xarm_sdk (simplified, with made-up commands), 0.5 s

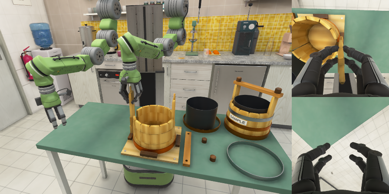R 570 -368 961, 0 0 -100, 71 71 0, 49, tips 18 -33 146, 18 32 146, -18 32 146, -18 -32 146. L 478 -33 1029, 0 -1 -100, -18 -98 1, 7, tips 18 12 147, 18 -11 147, -18 -11 147, -18 13 146. Base. Camera 1169 96 1370, -90 -8 -43, -7 100 -4
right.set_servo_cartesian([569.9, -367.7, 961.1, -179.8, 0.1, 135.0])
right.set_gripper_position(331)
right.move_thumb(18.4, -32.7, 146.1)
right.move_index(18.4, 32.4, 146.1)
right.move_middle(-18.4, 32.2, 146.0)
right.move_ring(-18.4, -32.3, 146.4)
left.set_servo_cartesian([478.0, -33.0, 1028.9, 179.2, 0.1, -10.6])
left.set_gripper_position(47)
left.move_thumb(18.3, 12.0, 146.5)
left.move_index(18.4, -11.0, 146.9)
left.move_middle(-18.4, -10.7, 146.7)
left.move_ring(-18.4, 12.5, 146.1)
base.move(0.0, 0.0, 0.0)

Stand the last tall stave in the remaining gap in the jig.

right.set_servo_cartesian([569.8, -367.9, 961.0, -179.8, 0.0, 135.0])
right.set_gripper_position(334)
right.move_thumb(18.4, -32.5, 146.1)
right.move_ring(-18.4, -32.6, 146.4)
left.set_servo_cartesian([480.5, -22.5, 1028.0, 180.5, 0.0, -10.9])
left.set_gripper_position(0)
left.move_thumb(18.2, 3.1, 142.8)
left.move_index(18.4, 3.1, 140.9)
left.move_middle(-18.4, 1.5, 142.2)
left.move_ring(-18.4, 0.5, 140.9)
